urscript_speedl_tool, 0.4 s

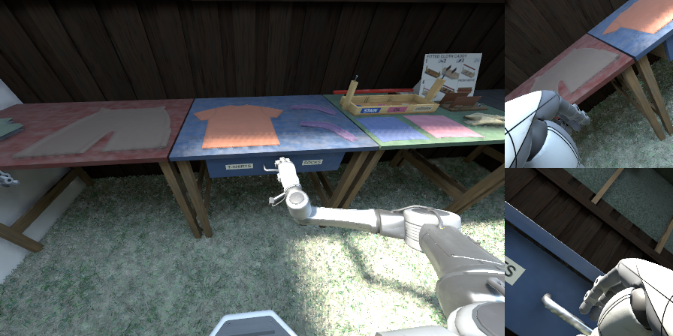R 122 528 567, -7 65 76, -5 -76 64, 26, tips 15 30 134, 24 71 135, 6 72 135, -11 73 131. L -572 291 212, 0 100 0, 9 0 -100, 104, tips 9 10 133, 25 -112 135, 7 -113 135, -11 -113 131. Base. Head -5 42. Camera 1252, 0 67 74, 100 0 0

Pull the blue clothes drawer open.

speedl(in_tool([0.001, 0.000, 0.035, 0.00, 0.00, 0.00]), a=5) # right
rq_move(189) # right
set_thumb([0.000, 0.000, 0.000]) # right
set_index([0.000, 0.000, 0.000]) # right
set_middle([0.000, 0.000, 0.000]) # right
set_ring([0.000, 0.000, 0.000]) # right
speedl(in_tool([0.000, 0.000, 0.000, 0.00, 0.00, 0.00]), a=5) # left
rq_move(0) # left
set_thumb([0.000, 0.000, 0.000]) # left
set_index([0.000, 0.000, 0.000]) # left
set_middle([0.000, 0.000, 0.000]) # left
set_ring([0.000, 0.000, 0.000]) # left
set_base([0.000, 0.000, 0.000])
set_head([0.00, 0.00])
